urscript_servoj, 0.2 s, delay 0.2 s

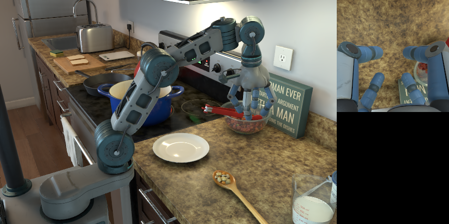R joints -2 16 26 52 25 95 -72, 654 -126 171, 14 0 -99, 83 54 12, 54, tips 0 -37 158, 37 0 157, 0 37 157, -36 0 158. Torso joints 529. Camera -44 -804 603, 45 79 -42, 87 -50 -1
servoj([-0.0285, 0.2753, 0.4543, 0.9066, 0.4411, 1.6562, -1.2606])
rq_move(169)
set_thumb([0.000, -0.037, 0.158])
set_index([0.037, 0.000, 0.157])
set_middle([0.000, 0.037, 0.157])
set_ring([-0.036, 0.000, 0.158])
set_torso([0.529])

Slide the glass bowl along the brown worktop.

servoj([-0.0302, 0.2736, 0.4584, 0.9044, 0.4472, 1.6542, -1.2635])
rq_move(168)
set_index([0.036, 0.000, 0.157])
set_ring([-0.037, 0.000, 0.158])
